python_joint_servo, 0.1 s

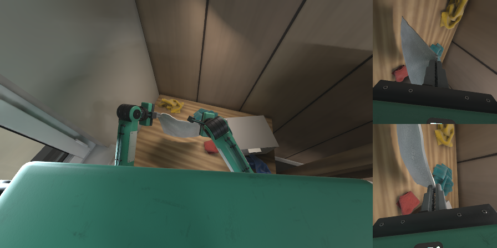R joints 7 10 -35 126 -1 -89 -49, 493 -57 1127, 60 19 -78, 80 -11 59, 3. L joints 3 5 -3 124 22 -90 89, 531 188 1129, 54 -32 -78, 80 -11 59, 2. Torso joints 926. Base. Head 3 58. Camera 123 4 1702, 53 3 -85, 5 -100 0
right.servo_j([0.116, 0.175, -0.610, 2.200, -0.013, -1.548, -0.857])
right.gripper.move(0.003)
left.servo_j([0.046, 0.093, -0.045, 2.168, 0.379, -1.572, 1.552])
left.gripper.move(0.002)
torso.move(0.926)
base.move(0.000, 0.000, 0.000)
head.move(0.052, 1.012)

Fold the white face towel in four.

right.servo_j([0.118, 0.175, -0.609, 2.196, -0.010, -1.549, -0.859])
right.gripper.move(0.006)
left.servo_j([0.048, 0.093, -0.045, 2.166, 0.381, -1.573, 1.552])
left.gripper.move(0.000)
head.move(0.050, 1.011)
